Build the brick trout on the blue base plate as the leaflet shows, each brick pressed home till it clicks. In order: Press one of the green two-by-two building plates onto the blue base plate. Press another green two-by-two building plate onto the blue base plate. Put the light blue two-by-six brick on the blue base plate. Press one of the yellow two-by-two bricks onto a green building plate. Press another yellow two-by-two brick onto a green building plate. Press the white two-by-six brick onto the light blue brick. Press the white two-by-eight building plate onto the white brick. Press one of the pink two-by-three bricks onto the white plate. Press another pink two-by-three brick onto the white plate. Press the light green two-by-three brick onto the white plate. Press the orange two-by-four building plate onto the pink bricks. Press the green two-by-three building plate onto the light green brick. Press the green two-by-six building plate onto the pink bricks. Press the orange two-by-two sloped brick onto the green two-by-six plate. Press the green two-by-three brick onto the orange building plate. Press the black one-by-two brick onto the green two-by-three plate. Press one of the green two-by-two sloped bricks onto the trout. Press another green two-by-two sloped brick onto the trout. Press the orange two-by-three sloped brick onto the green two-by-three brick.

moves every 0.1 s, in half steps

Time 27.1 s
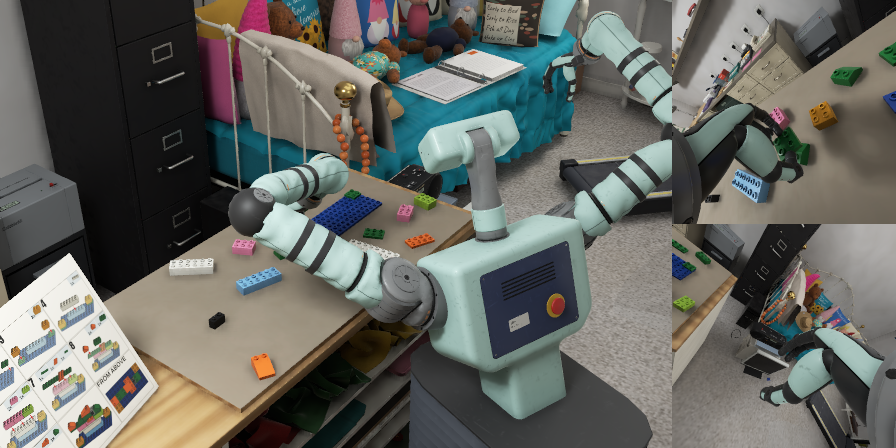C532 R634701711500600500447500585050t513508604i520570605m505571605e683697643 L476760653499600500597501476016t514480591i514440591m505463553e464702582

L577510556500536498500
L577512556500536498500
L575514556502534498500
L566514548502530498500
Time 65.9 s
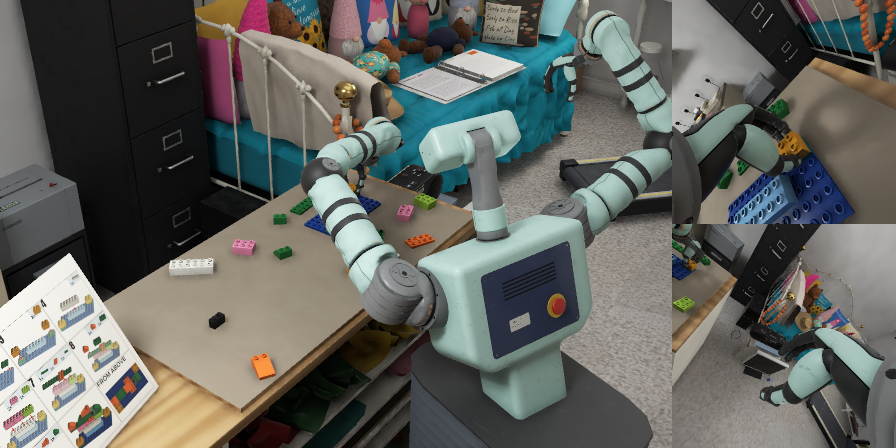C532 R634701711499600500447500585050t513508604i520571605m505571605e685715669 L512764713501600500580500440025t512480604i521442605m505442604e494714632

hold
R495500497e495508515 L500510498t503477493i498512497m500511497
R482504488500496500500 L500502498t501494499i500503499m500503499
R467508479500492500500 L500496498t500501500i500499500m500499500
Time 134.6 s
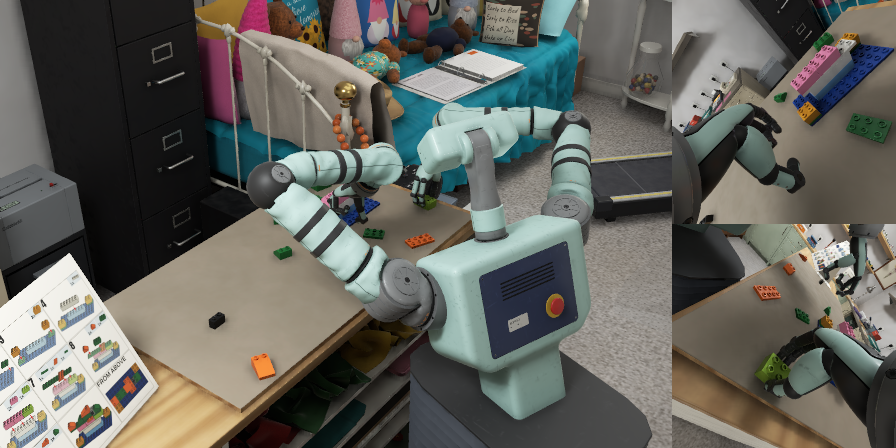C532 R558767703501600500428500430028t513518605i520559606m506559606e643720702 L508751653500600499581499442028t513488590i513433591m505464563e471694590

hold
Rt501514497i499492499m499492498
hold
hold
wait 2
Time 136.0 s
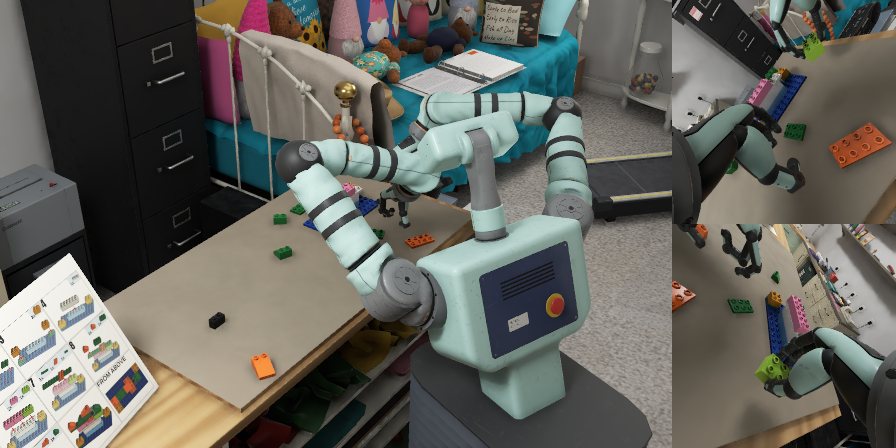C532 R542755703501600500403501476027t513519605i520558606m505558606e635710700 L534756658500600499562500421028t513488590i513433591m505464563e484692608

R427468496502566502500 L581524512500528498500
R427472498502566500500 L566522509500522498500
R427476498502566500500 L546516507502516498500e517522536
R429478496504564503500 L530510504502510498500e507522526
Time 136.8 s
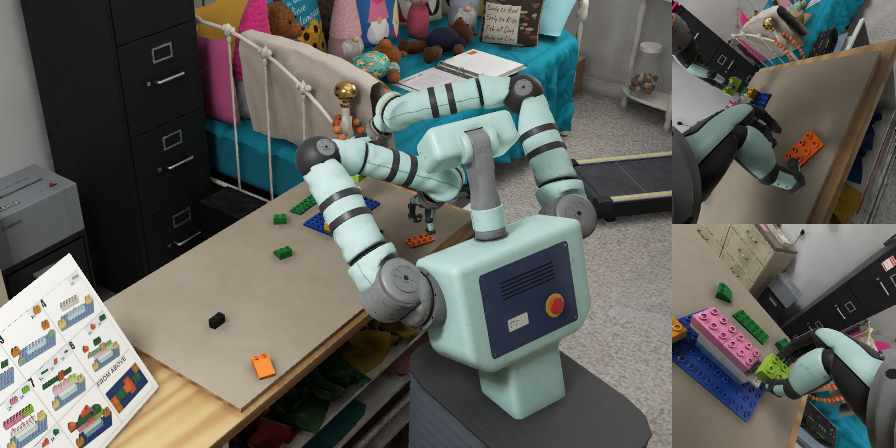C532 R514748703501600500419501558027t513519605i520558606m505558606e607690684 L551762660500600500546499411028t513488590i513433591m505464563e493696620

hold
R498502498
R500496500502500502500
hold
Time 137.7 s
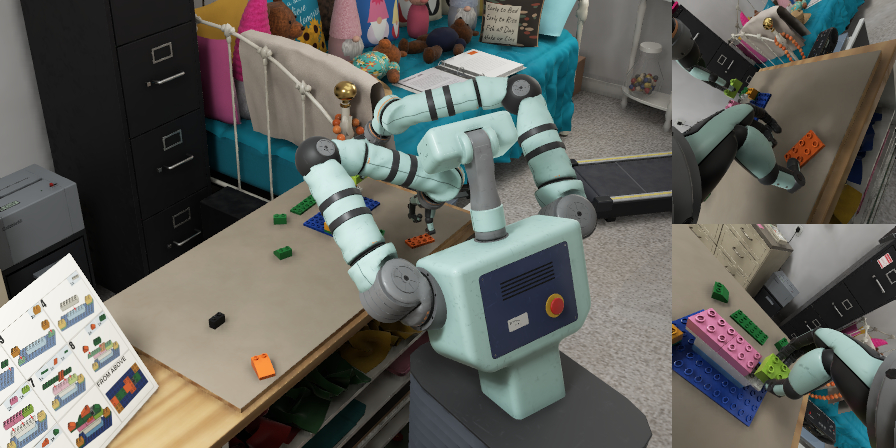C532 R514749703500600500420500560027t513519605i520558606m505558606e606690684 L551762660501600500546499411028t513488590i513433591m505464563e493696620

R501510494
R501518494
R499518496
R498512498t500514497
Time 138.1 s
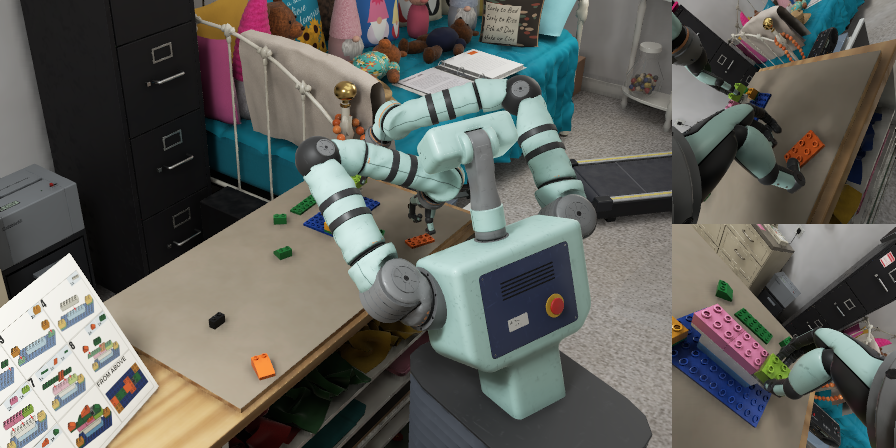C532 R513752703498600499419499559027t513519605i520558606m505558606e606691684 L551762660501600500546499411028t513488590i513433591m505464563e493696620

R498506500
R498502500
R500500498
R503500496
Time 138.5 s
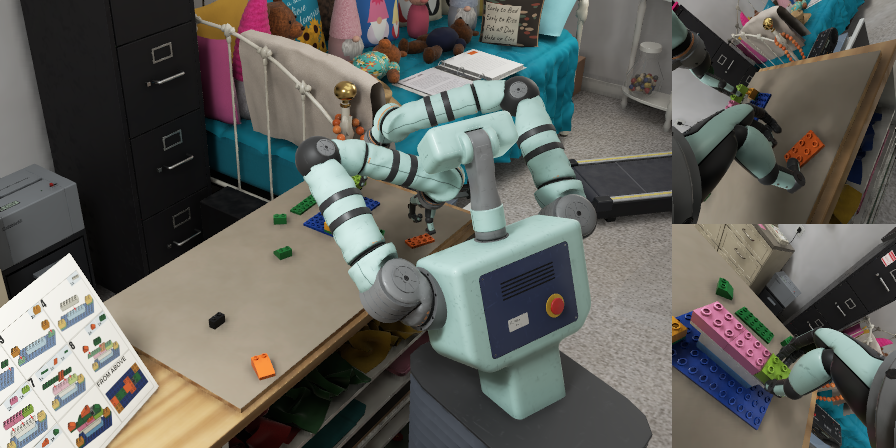C532 R513754703498600499419499559027t512519605i520558606m505558605e605691685 L551762660500600500546500411028t513488590i513433591m505464563e493696620

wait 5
Rt502523493i499488497m500489496
Rt503534486i498483494m500484493
R501504496i498482494m500483493
R501512496t503535485i498481493m499482492
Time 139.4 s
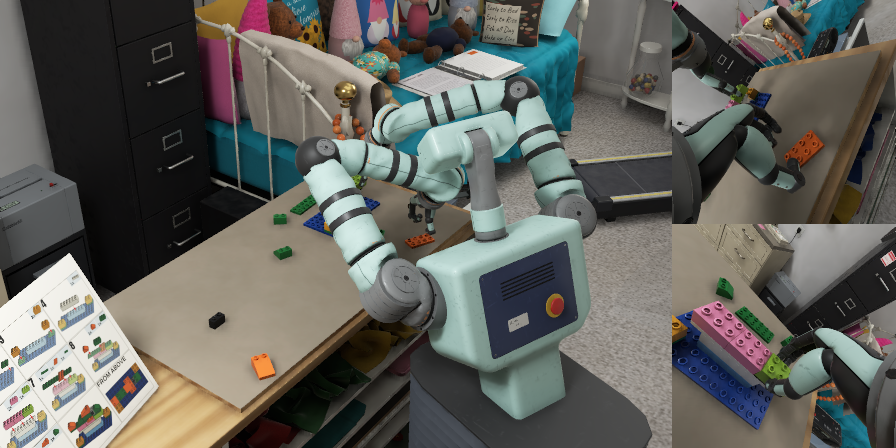C532 R513754703498600499419499559025t512520604i519558606m506558605e605691685 L551762660500600500546499411028t513488590i513433591m505464563e493696620

R501518496
R500520498
R500520498
R500520498
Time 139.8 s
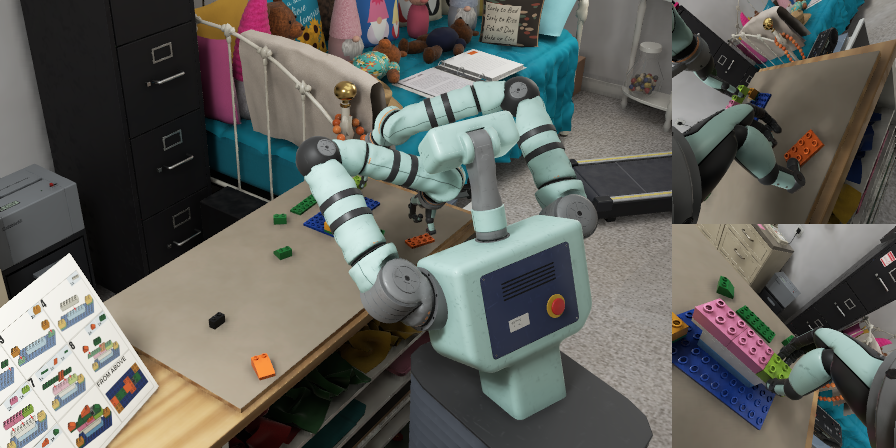C532 R513755703498600500419498559025t512520604i519558605m505558605e605692685 L551762660500600500546500411028t513488590i513433591m505464563e493696620

hold
hold
hold
R502508498t502519495i499490498m500491497 L496514501500498500500
R503500496t500501500i500500501m500500501 L493532505502496500500
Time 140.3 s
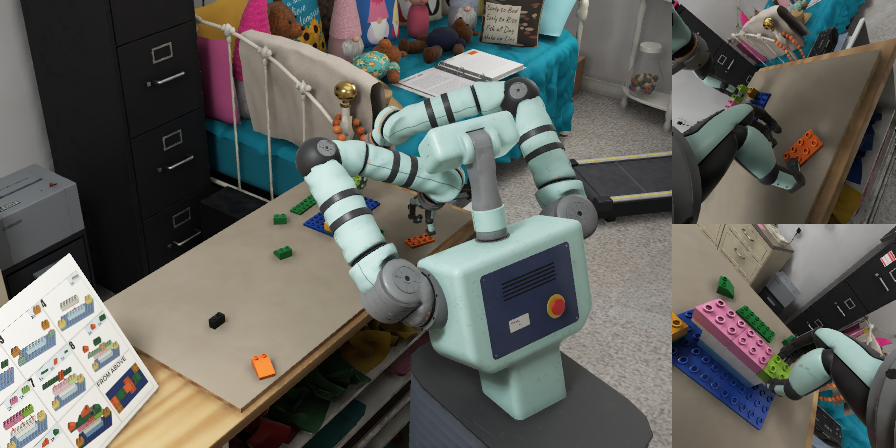C532 R513755703498600499419498559025t512520604i519558605m505558605e605692685 L551763660500600500546500411028t513488590i513433591m505464563e493697621

R501500496t500499500i500501500m500501500 L495534503
R503500496t500499500i500501500m500501500 L500530498
Rt500499499i500502499m500502499 L503522496
R503494496t500498500i500502500m500502500 L503514496
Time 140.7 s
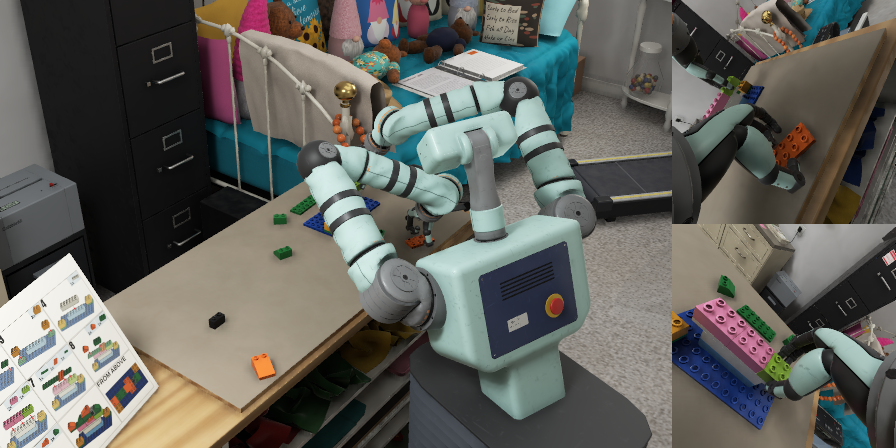C532 R513755703498600499419499559030t512517604i519560606m505560605e605692685 L550771661500600500547500412028t513488590i513433591m505464563e494700624

R500486498t500491500i500509500m500508500 L501510496
R500476498t501490500i500511500m500511500 L500506498
R500470498t501492500i500508500m500508500 L500502498
R500468498t501497500
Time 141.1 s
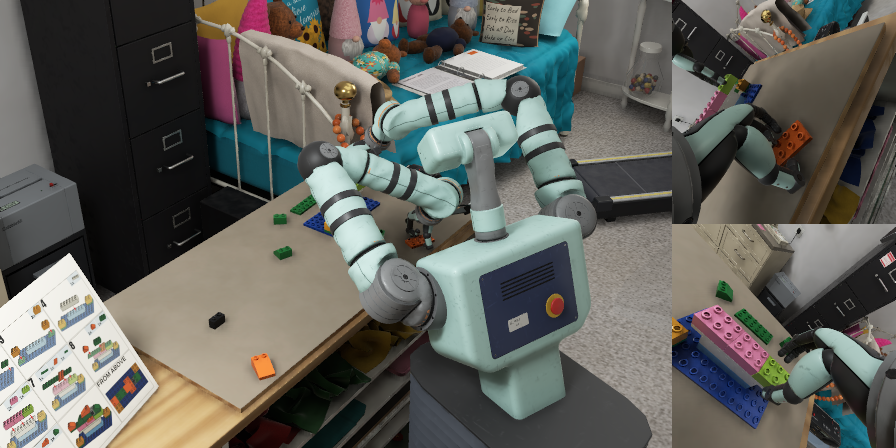C532 R513751703498600499419499559049t512509604i520570605m505570605e606691684 L550773661500600501547500412028t513488590i513433591m505464563e494701624

R500480498
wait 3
Lt501501501i500500501
Lt501495500i501505500
Lt501490500i501511500
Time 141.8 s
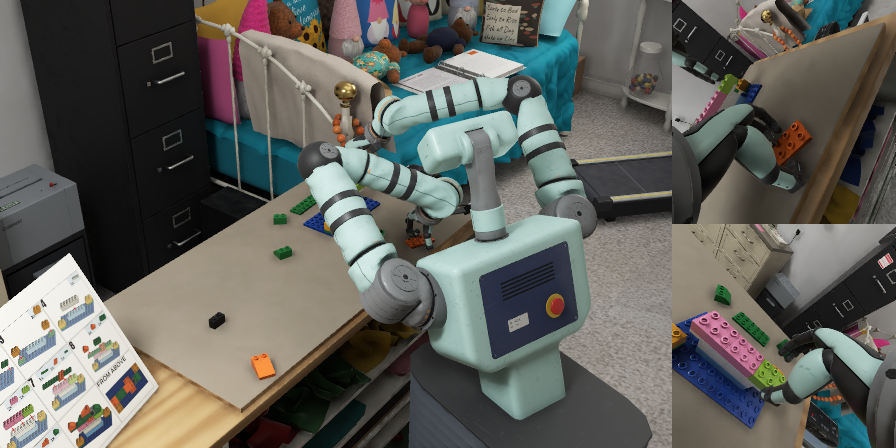C532 R513749703498600499419499559050t513508604i520571606m505570605e606690684 L550773661500600501547500412027t513488591i513433591m505464563e494701624

Lt501488500i501512500
Lt500495500i500502500
Lt501495498i501505498m500500498
Lt501489496i502511495m500500497
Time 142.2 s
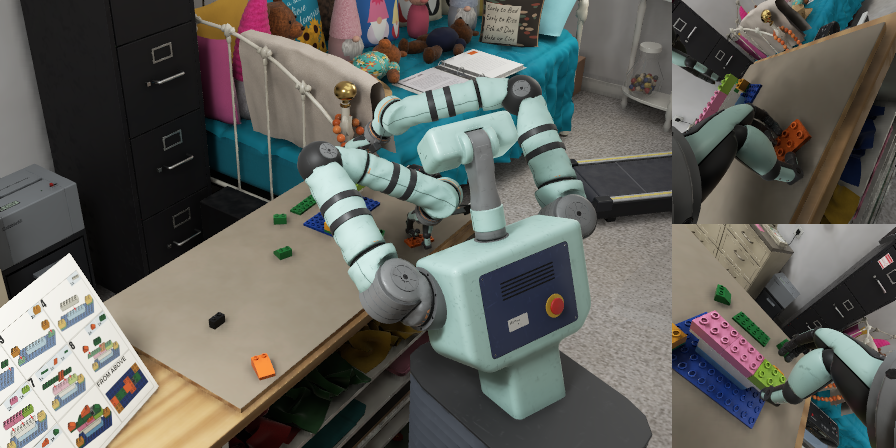C532 R513749703498600499419499559050t513508604i520571606m505570605e606690684 L550773661500600501547500412017t514480590i514439591m505463562e494701625

Lt501488496i502513495
Lt501486495i502515494m500500497
Lt502485495m500500497
hold
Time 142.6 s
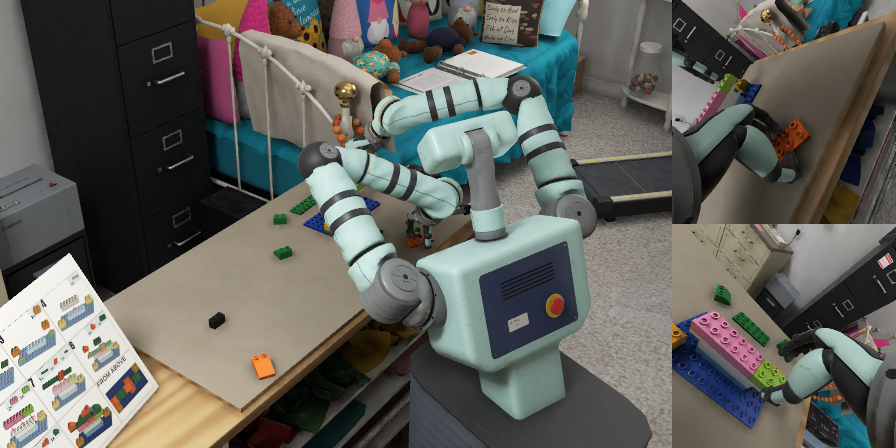C532 R513749703498600499419499559050t513508604i520571606m505570605e606690684 L550773661500600500547500412016t514480590i514440590m505463558e494701625

Lm500500497
hold
hold
R515492499 Li503516494m500500498
R529486500
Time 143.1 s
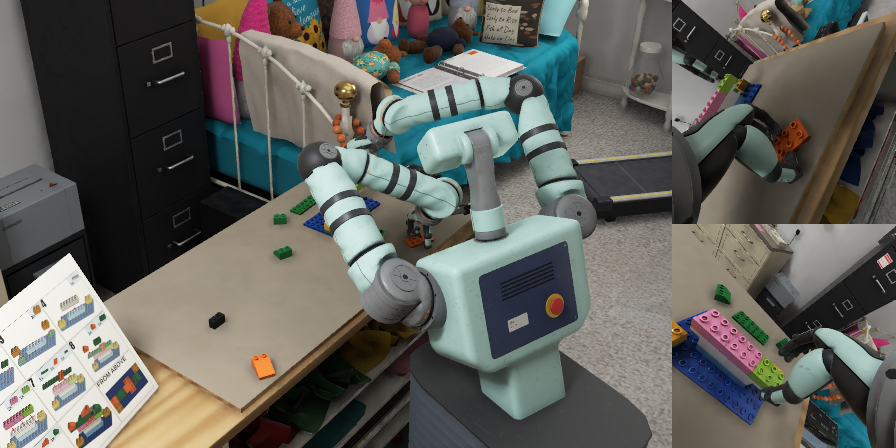C532 R514749703498600499419499559050t513508604i520571606m505570605e608690684 L550773661501600500547500412016t514480590i514440591m505463555e494701625

R547482501e542504516
R561484502500500498500e555506519 Lm500499498
R577490503e571514524 L502494498
R587494503e581518522 L500486500
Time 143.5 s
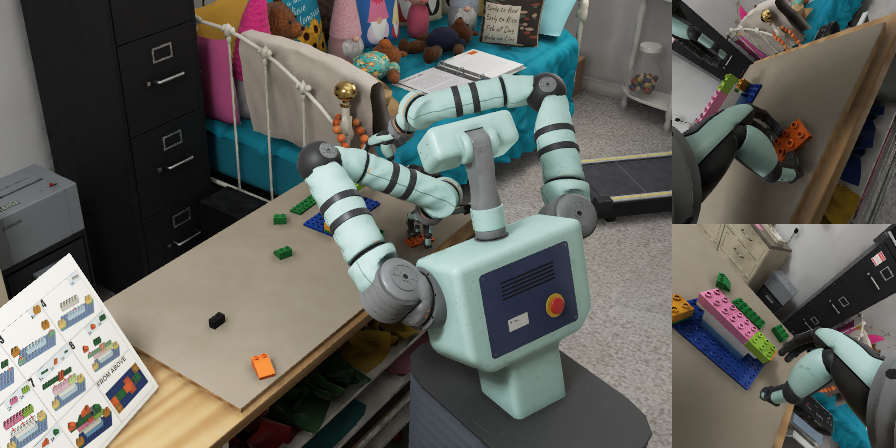C532 R530746703498600499419499559050t513508604i520571606m505570605e621691688 L550772661500600500547500412016t515480591i515441591m505462553e494701624

R593500504500500498500e586526519 L495470505500506502500
R593506504e586534517 L483458513500514502500
R591512504 L464454528500528500500
R587514503499500496500 L445452542500542498500
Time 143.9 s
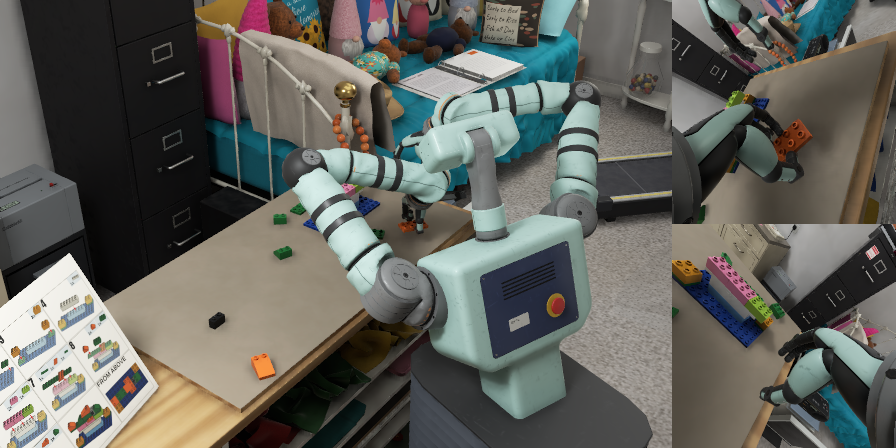C532 R550748705499600500419499559050t513508604i520571606m505570605e642697690 L545764666500600500532500405016t515480591i515441591m505462553e486702620

R575514501 L428452553500552500500
R561512500 L421450560500558500500
R545510501500500498500 L418452561500562500500
R531506500 L418456563502562500500e455574479
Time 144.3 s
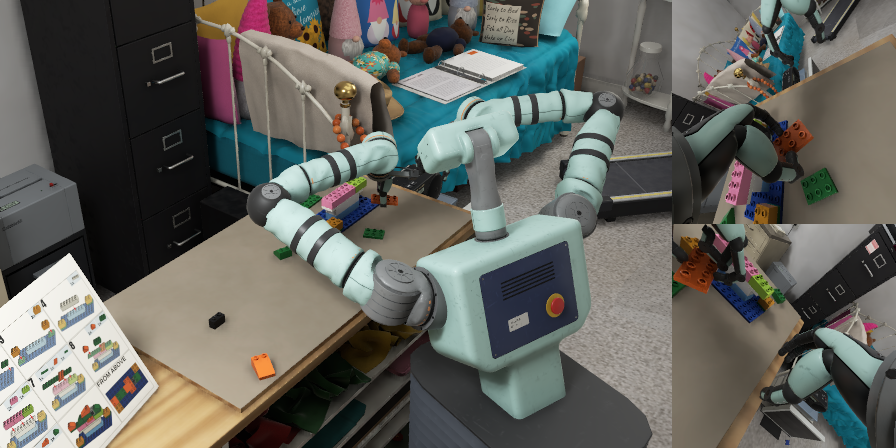C532 R562751706500600500419499559050t513508604i520571606m505570605e655702689 L527753680499600499488499401016t515480591i515441591m505462553e468717611

R516502499 L418464563502560498500
L421474560502560498500
L432486554502552500500t500484493
L447496542502542500500
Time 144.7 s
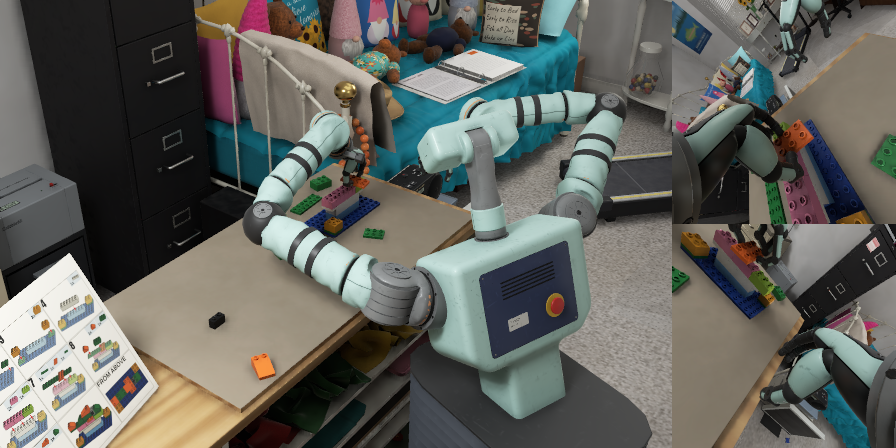C532 R563752706500600500419500559050t513508604i520571606m505570605e657703688 L513749691500600500452500412016t515480591i515441591m505462553e466728612

L466506526502528500500
L483512513502514500500
L493508503500506500500
L500500498
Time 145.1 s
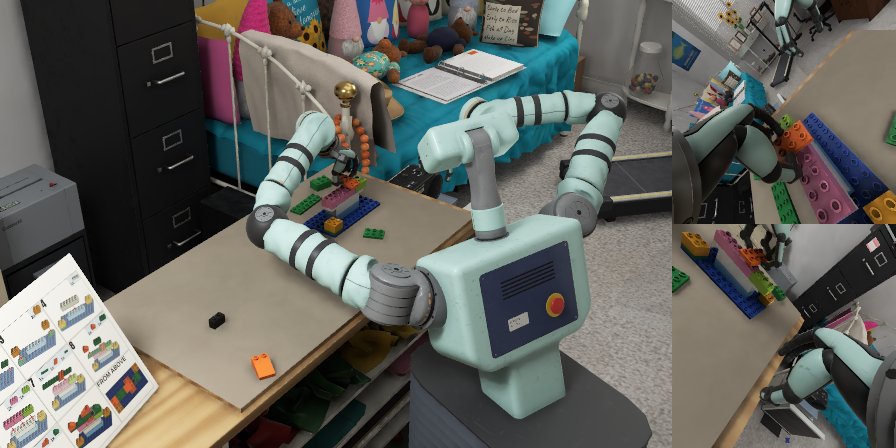C532 R563752706500600500419500559050t513508604i520571606m505570605e657703688 L507751696500600500440500420016t514480591i515441591m505462553e467732615

hold
hold
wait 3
L500500498491498492500
L500502500482496486500
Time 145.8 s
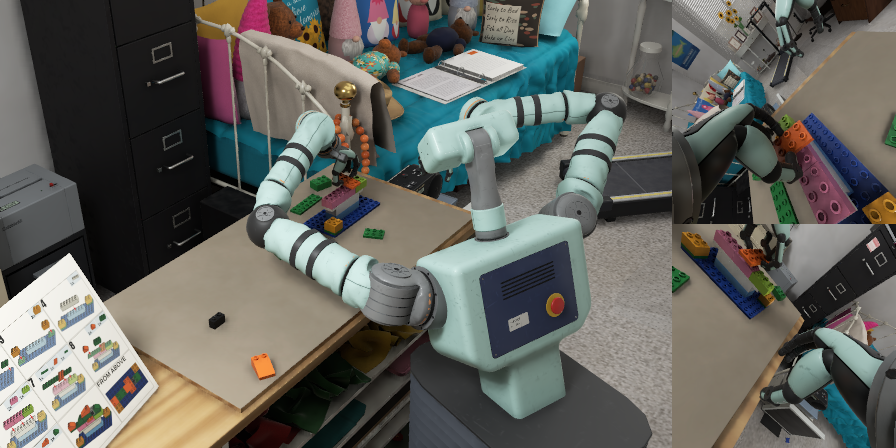C532 R564752706500600500419500559050t513508604i520571606m505570605e657703688 L508751696503600497440499420016t514480591i515441591m505462553e467732615

L498506498488496489500
L499508496496498497500
L501508496
L500504498
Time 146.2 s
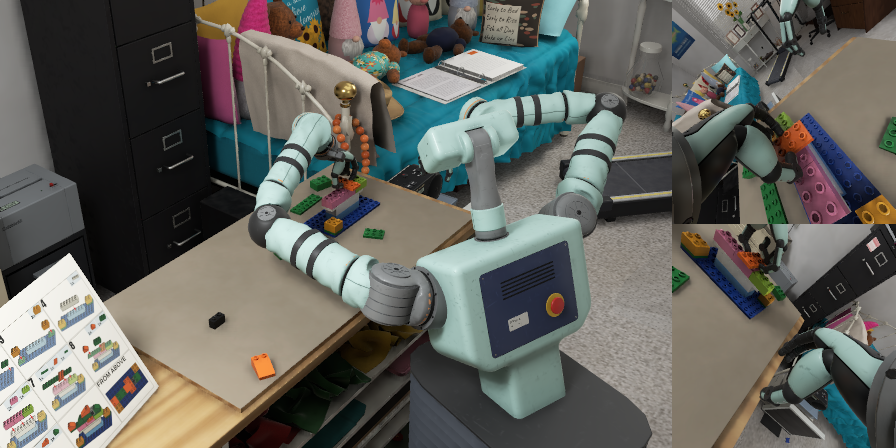C532 R563752706500600500419500559050t513508604i520571606m505570605e657703688 L508753696507599491441497419016t514480591i515441591m505462553e468733616

L502502500
L502502500
hold
L501500496
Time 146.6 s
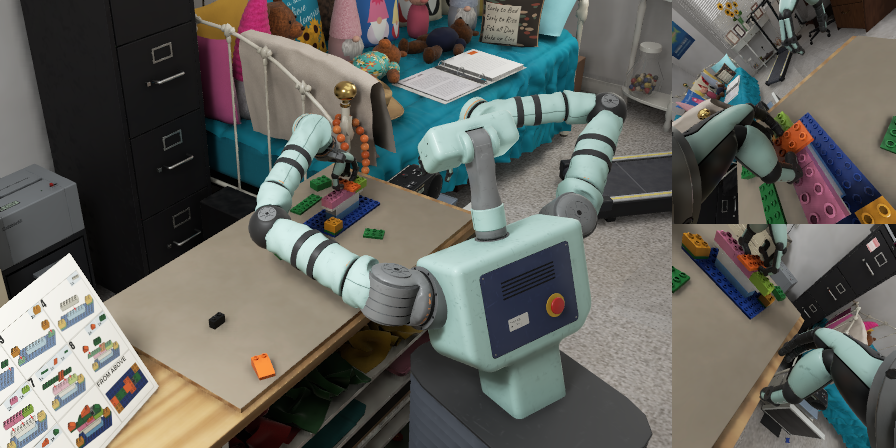C532 R564752706500600500419500559050t513508604i520571606m505570605e657703688 L508754696507599492442497419016t514480591i515441591m505462553e468733616

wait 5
L501498496t501492497i501508497
L501496496t500501500i500501500
L501494496i500499500
Lt500502500i500498500
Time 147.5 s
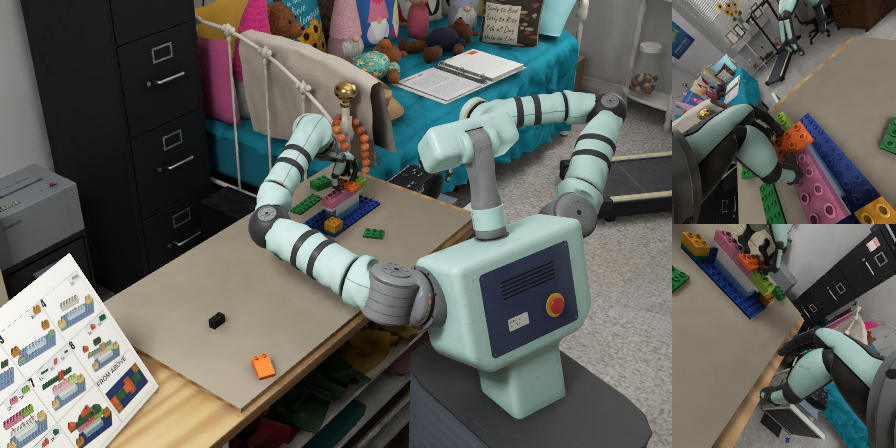C532 R564752706500600500419500559050t513508604i520571606m505570605e657703688 L508754696507599491441497419018t513481591i515440592m505462553e468733616

L498486498t500503500i500497500
L499478496i500497500
L498478491502500500500t499506500i499494500m500501504
L494482487505500503500m500500505
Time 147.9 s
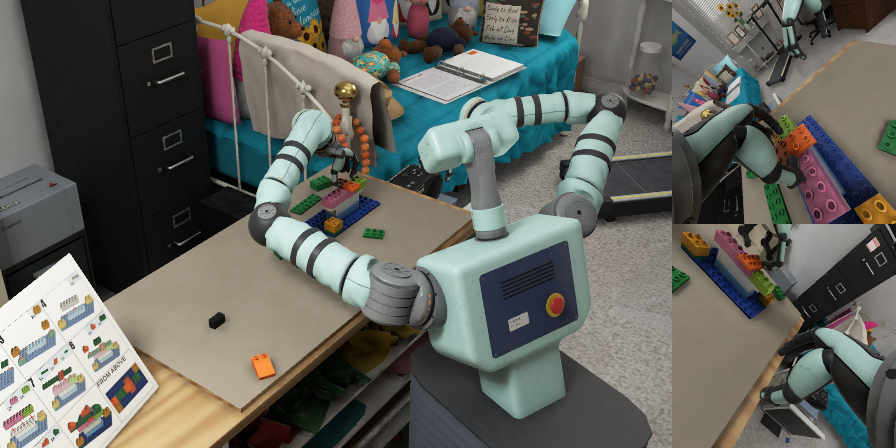C532 R564752706500600500419500559050t513508604i520571606m505570605e657703688 L508751695507599492442497419023t513484591i514436592m505463553e468732616

L491490482507500507500m500500505
L490498480509502508500m500500505
L488500479509502508500m500500504
L489502482507500505500m500501504
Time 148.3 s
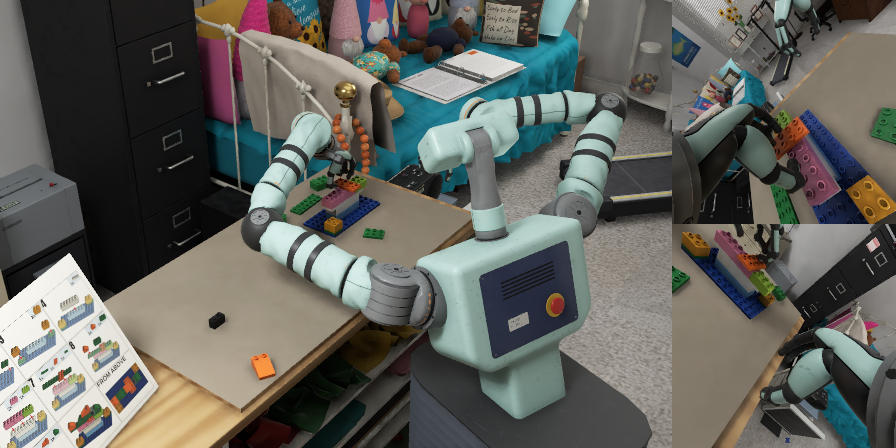C532 R563752706500600500419500559050t513508604i520571606m505570605e657703688 L505750691501600499441500419028t512488591i514433591m505463560e464732611

L492508488505500503500
L497512493
L500516498
L500518498
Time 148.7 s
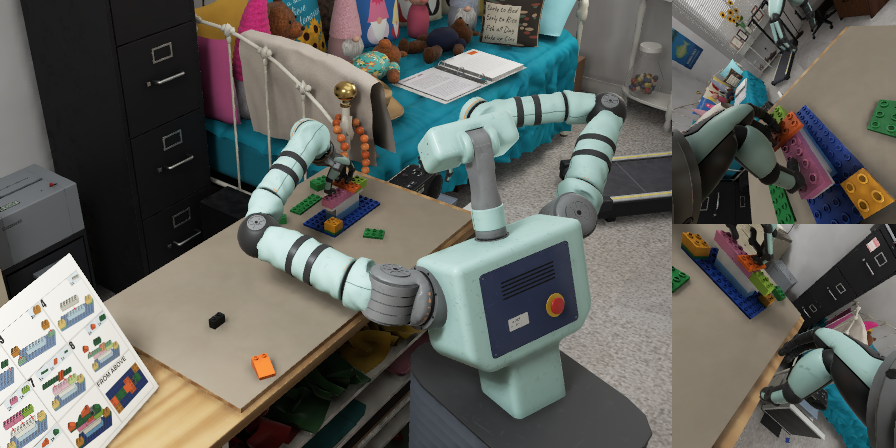C532 R564752706500600500419500559050t513508604i520571606m505570605e657703688 L504753690500600501441501419027t512488591i514434591m505464562e463734609

L500518498i499499501
L498518498t501500500
L498516498498500502500
Lt500501500i499499503
hold
Li499499504
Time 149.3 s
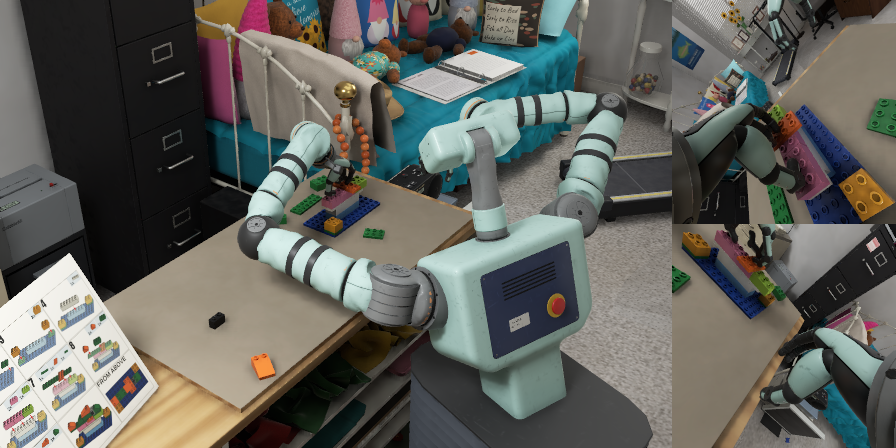C532 R564752705500600500419500559050t513508604i520571606m505570605e657703689 L504754691501600502441502419027t513488591i513434589m505464562e462735609

Lt501501500
L498514498i499498505
R501496496 L498510498
R507494485 L498494498i499497505
R516494471e515512499 L498476498i499497505
R527494456e523518496 L500466498i499497503
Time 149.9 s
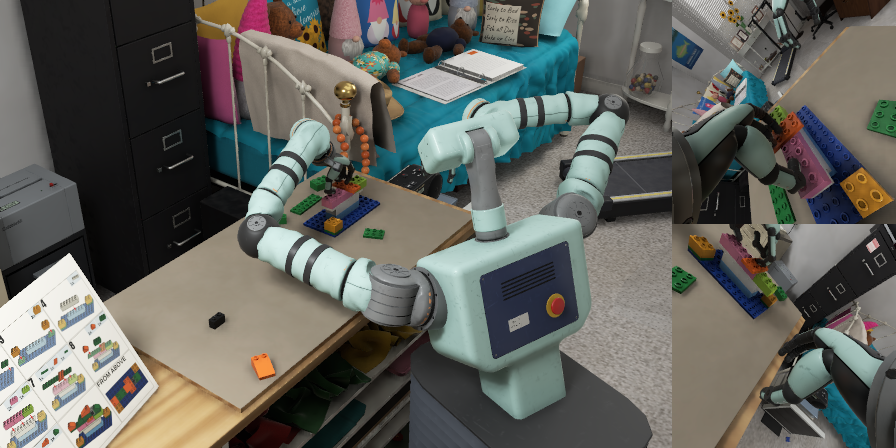C532 R565751702500600500419500559050t513508604i520571606m505570605e659704688 L504752691500600501441501419029t513489591i513432594m505464562e463734609

R535494448 L505462495500498502500i500500499
R530496453 L518470479500490500500i500502497
R519500467 L532486463500482500500i501502497
R507500483 L542508453500476500500
